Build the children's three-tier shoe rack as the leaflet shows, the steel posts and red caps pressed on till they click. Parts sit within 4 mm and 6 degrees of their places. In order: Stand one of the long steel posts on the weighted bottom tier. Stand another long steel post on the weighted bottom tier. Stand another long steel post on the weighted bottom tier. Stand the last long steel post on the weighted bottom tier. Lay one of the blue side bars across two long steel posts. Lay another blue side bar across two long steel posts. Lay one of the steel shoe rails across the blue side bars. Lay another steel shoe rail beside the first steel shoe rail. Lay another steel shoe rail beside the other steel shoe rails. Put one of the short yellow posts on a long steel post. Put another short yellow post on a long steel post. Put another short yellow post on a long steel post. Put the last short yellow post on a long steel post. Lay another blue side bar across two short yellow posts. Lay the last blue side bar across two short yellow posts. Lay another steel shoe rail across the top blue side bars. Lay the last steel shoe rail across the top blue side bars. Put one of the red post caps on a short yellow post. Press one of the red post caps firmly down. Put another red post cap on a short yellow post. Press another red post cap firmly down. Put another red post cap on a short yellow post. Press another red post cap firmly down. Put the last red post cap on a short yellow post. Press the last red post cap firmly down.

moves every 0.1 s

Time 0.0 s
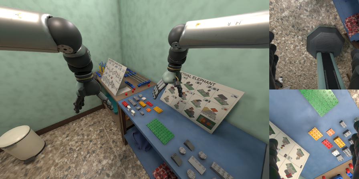C534 R550574353501600500400501503126t500425645i523574647m500574647r477574647e588494288 L455572327500600499600500499126t500576645i523426647m500426647r477426647e401490274 E501533

R500499499 L500499499
R500498499 L500498499
R500495499e499497502 L500495499e501496502
R501491499e499492502 L501492498e501492502
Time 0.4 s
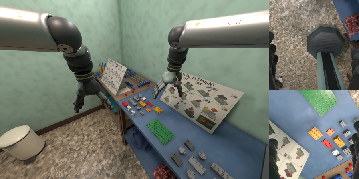C534 R550574353501600500400501503126t500425645i523574647m500574647r477574647e587495288 L455572327500600499600500499126t500576645i523426647m500426647r477426647e401491274 E501533

R501488498e499488501 L501488498e501488502
R500484498e499485501 L500484499e501485502
R500480499e498482502 L500480499e501481502
R500477499e498480502 L500477499e502479501
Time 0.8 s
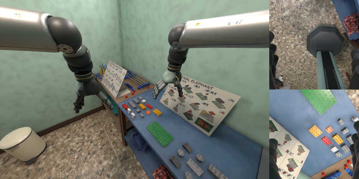C534 R550574353501600500400501503126t500425645i523574647m500574647r477574647e588495287 L455572327500600499600500499126t500576645i523426647m500426647r477426647e401491274 E501533

R500474499e497479501 L500474499e503478500
R500475499e497479501 L500475499e502479500
R500476498e497479501 L500476499e502479501
R500479498e498480501 L500478499e501480502
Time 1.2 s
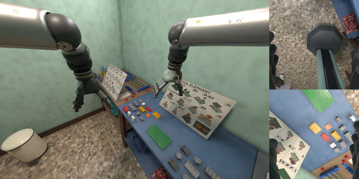C534 R550572353501600500400501503126t500425645i523574647m500574647r477574647e587494287 L455571327500600499600500499126t500576645i523426647m500426647r477426647e402490273 E501533

R500480499e498481502 L501479499e501480502
R501481499e499481503 L501481499e501480502
R501480499e499481502 L500480499e501480502
R500478499e498480502 L500478498e501480501
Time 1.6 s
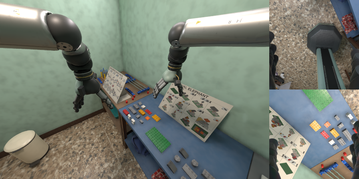C534 R550572353501600500400501503126t500425645i523574647m500574647r477574647e587495287 L455571327500600499600500499126t500576645i523426647m500426647r477426647e402491273 E501533

R500479498e498481502 L500479498e501480502
R500479498e498480502 L500479499e501480502
R500479499e498481502 L500479499e501480502
R500480499e498481502 L500480499e501480502
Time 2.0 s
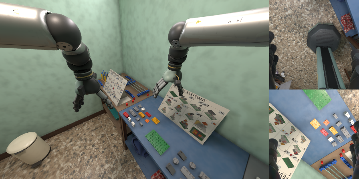C534 R550572353501600500400501503126t500425645i523574647m500574647r477574647e587494287 L455571327500600499600500499126t500576645i523426647m500426647r477426647e401491273 E501533

R500479499e498481502 L500479499e502480502
R501479499e498481502 L501479499e502480502
R500480498e499481502 L501480498e501480502
R500479498e499480502 L500479498e501480502
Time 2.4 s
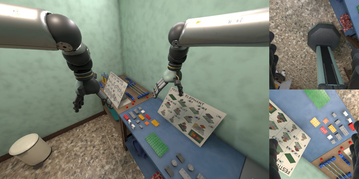C534 R550572353501600500400501503126t500425645i523574647m500574647r477574647e587495287 L455571326500600499600500499126t500576645i523426647m500426647r477426647e401491273 E501533

R500478499e498480502 L500478499e501479502
R500477499e498479502 L500478499e502479502
R500478498e498480502 L500478499e502479502
R501479498e498480501 L500479498e502480502
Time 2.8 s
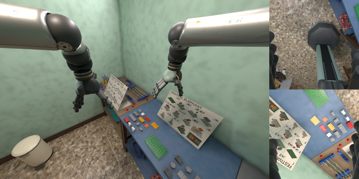C534 R550572353501600500400501503126t500425645i523574647m500574647r477574647e587495287 L455571327500600499600500499126t500576645i523426647m500426647r477426647e402491273 E501533

R501480499e498481502 L501479498e501480502
R500479499e498481502 L501479499e502480502
R500480498e498481502 L500480499e502480502
R500479498e498481502 L500479498e501480502
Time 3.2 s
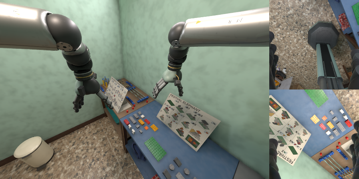C534 R550572353501600500400501503126t500425645i523574647m500574647r477574647e587495287 L455571326500600499600500499126t500576645i523426647m500426647r477426647e402491273 E501533

R500478499e498480502 L500478498e501480502
R500479499e498481502 L500479499e501480502
R501480498e498481502 L500481499e502480502
R501482498e499482502 L501482499e501481503
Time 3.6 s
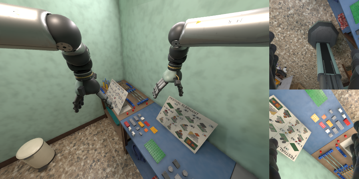C534 R550572353501600500400501503126t500425645i523574647m500574647r477574647e587495287 L455571327500600499600500499126t500576645i523426647m500426647r477426647e401491273 E501533

R500485499e500483504 L501485498e500482504
R500490499e500489504 L500490498e500488504
R500494499e499494502 L500494499e501494503
hold
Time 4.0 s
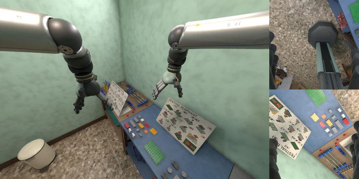C534 R550574353501600500400501503126t500425645i523574647m500574647r477574647e588494288 L455573327500600499600500499126t500576645i523426647m500426647r477426647e401490274 E501533

hold
R501498498
hold
hold
L499509498500501503500t500497500i500503500m500503500r500503500
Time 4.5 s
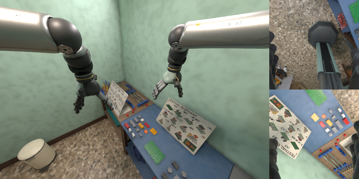C534 R550574353501600500400501503126t500425645i523574647m500574647r477574647e588494287 L455573327500600499600500499126t500576645i523426647m500426647r477426647e401490274 E501533

L496522498499502507500t500494500i500506500m500506500r500506500
L493539499497504512500t500491500i500509500m500509500r500509500
L490553499495506517500t500490500i500510500m500510500r500510500
L488563495495509519500t500490500i500510500m500510500r500510500e542512540
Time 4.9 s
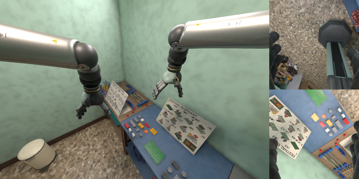C534 R550574353501600500400501503126t500425645i523574647m500574647r477574647e588494288 L452589326483598495598517492113t500567645i523436647m500436647r477436647e410492285 E501533

L487566489495512520500t500492500i500510500m500510500r500510500e545517540
L486565483495515520500t500494500i500511500m500511500r500511500e548525541
L486565478494518519500t500494500i500511500m500511500r500511500e551533542
L487564474494521517500t500493500i500511500m500511500r500511500e552541539
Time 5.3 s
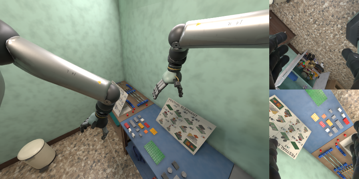C534 R550574353501600500400501503126t500425645i523574647m500574647r477574647e588494287 L444618320453588494585543469092t500559646i523448647m500448647r477448647e431503302 E501533

L489564471494523515500t500492500i500511500m500511500r500511500e554550535
L494561468493523512500t500492499i500511500m500511500r500511500e554555528
L499560464492522509500t500491499i500512500m500512500r500512500e551560522
L504560463491516504500t500490500i500505500m500505500r500505500e540563515
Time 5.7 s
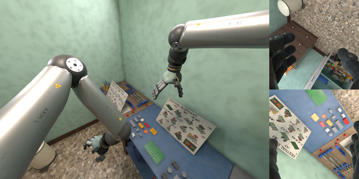C534 R550574353501600500400501503126t500425645i523574647m500574647r477574647e588494287 L441646307436577504559552438071t500550645i523461647m500461647r477461647e454527315 E501533

L507559464491507500500t500490500i500505500m500505500r500505500e525561510
L507557470493494497500t500490500i500503500m500503500r500503500e496562510
L506554476494482496500t500490500e476558509
L501549483495474496500t500497499i500503499m500503499r500503499e462549505
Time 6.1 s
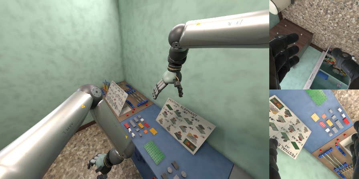C534 R550574353501600500400501503126t500425645i523574647m500574647r477574647e587494287 L444671294438578491563544436056t500540645i523466647m500466647r477466647e456554319 E501533

L495544488497471497500t500487497i500508498m500508498r500508498e456546501
L491543488497470498500t500498500i500501500m500501500r500501500e454546496
L490546486498469499500t500495500i500501500m500501500r500501500e457546491
L491552484499471498500t500502501i500496501m500496501r500496501e460551484
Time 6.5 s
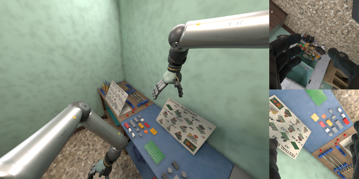C534 R550574353501600500400501503126t500425645i523574647m500574647r477574647e588494287 L442692287451578461586540469046t500534644i523470646m500470646r477470646e438575317 E501533

L494558482500475497500e463557476
L498562479502479496500e471557471
L502564476504482496500i500499500m500499500r500499500e480555467
L507564474506486496500e486553462
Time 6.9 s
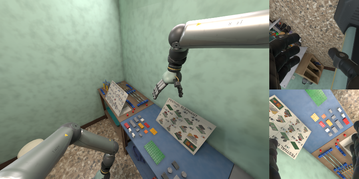C534 R550574353501600500400501503126t500425645i523574647m500574647r477574647e588494287 L441719278470580448593536500049t500534645i523467647m500467647r477467647e425600305 E501533

L508563471507488496500e492549460
L507561468508489496500e499541463
L507560466510490497500e505536464
L505558464511491498500e507533463
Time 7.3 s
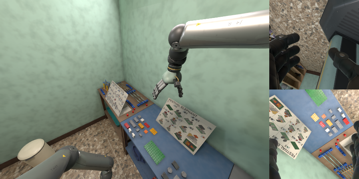C534 R550574353501600500400501503126t500425645i523574647m500574647r477574647e588494287 L444747265482587453593530520050t500534645i523467647m500467647r477467647e425619288 E501533

L501557460511490499500e508532460
L496553455511490500500e507530456
L491547451511491502500
L487536445509493503500
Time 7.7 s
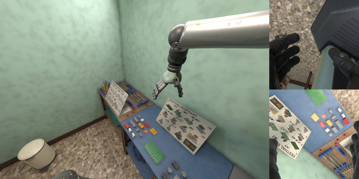C534 R550574353501600500400501503126t500425645i523574647m500574647r477574647e588494287 L442771246486593465589527537050t500534645i523467647m500467647r477467647e429633269 E501533

L485525438505495503500
L483517435503496503500
L484511433502497504500e497510457
L483506431501497505500e497508457
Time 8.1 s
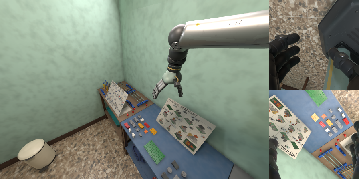C534 R550574353501600500400501503126t500425645i523574647m500574647r477574647e587494288 L435780218483593468585530544050t500534645i523467647m500467647r477467647e430639250 E501533

L482502431500497504500e499505458
L481499432500498504500e499503460
L481495432501499505500e500501460
L482492436501499505500
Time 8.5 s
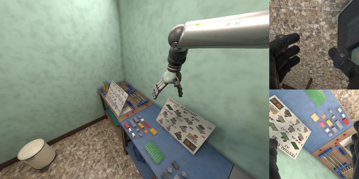C534 R550574353501600500400501503126t500425645i523574647m500574647r477574647e587494288 L427780192479592468581535547050t500534645i523467647m500467647r477467647e430641232 E501533

R500499499 L483491442500499504500
L488492457500499503500
L492494472
L495497486
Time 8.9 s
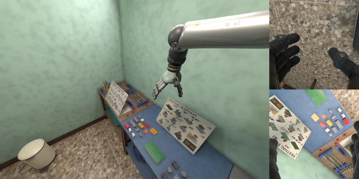C534 R550574354501600500400501503126t500425645i523574647m500574647r477574647e587494289 L420776169474591468579539548050t500534645i523467647m500467647r477467647e430640220 E501533

L499499495
hold
L500499499500500501500
L500500500
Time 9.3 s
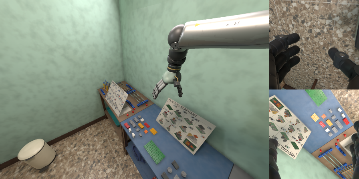C534 R550574354501600500400501503126t500425645i523574647m500574647r477574647e587494288 L420776168474591468579539548050t500534645i523467647m500467647r477467647e430640219 E501533

hold
hold
hold
B502502500
